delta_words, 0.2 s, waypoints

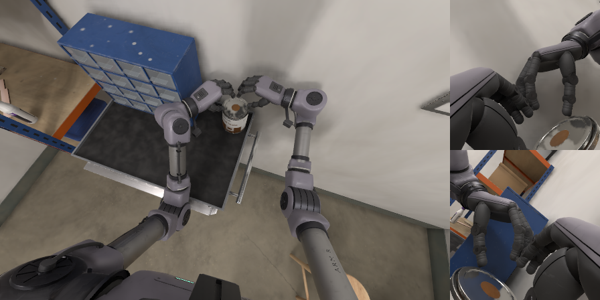R 71 476 390, -64 71 29, -64 -71 30, 46, tips 11 9 125, 22 69 126, 5 69 125, -13 70 122, -33 70 110. L 9 477 382, 56 71 43, -56 71 -43, 45, tips 13 -10 125, 22 -69 125, 5 -70 125, -13 -70 122, -33 -71 110. Base. Camera 1599, 0 93 36, 100 0 0

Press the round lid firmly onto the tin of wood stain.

R up 3 near 1 tipaway 0 close 2t502506500i500501500m500500500r500501500l500500500 L up 3 tipaway 0 open 3t499502500i500500500m500500500r500500500l500500500 B500500500
